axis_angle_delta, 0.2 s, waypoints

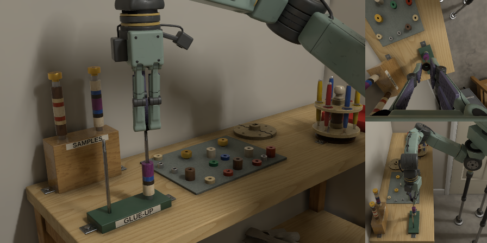R 681 135 169, 0 0 -100, -71 70 0, 18. Camera 314 702 374, 44 -85 -30, -89 -45 -2

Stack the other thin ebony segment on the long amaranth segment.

position: 0.0 0.0 -1.5; gripper: 0.0
